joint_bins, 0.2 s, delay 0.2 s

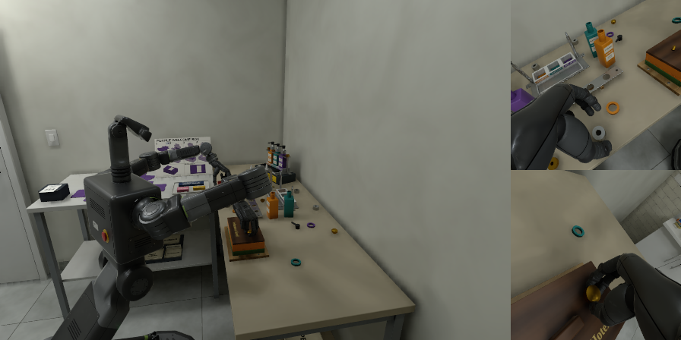R joints 118 36 -121 112 94 -105 167, 407 -252 85, 1 -1 -100, -13 -99 1, 13, tips 8 33 123, 27 62 125, 5 60 124, -10 43 56, -22 42 51. L joints 94 35 -82 64 114 -71 -14, 587 143 143, -29 -18 -94, -68 73 7, 50, tips 15 -14 125, 24 -79 125, 6 -79 125, -10 -40 66, -21 -39 60. Torso joints 267. Base. Camera -336 -991 719, 69 65 -32, 69 -73 0

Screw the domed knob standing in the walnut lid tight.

128 128 128 128 128 128 128 0 127 127 129 128 128 128 128 129 129 128 128 128 128 128 128 128 128 128 128 128 128 128 131 128 128 128 128 128 128 128 128 128 128 128 128 128 128 128 128 128 128 128
